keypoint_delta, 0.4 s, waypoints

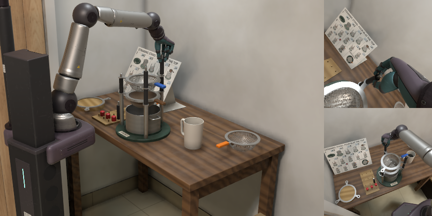R 7 593 2157, -1 100 2, 55 -1 84, 13, tips 15 33 124, 24 61 125, 6 60 125, -10 43 56, -22 41 51. Base. Camera 937, 0 36 93, 100 -1 0

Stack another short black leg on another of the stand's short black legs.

R500508500507499511493499489t499504499i500498499m500498499r500500500l500501500 B500500500
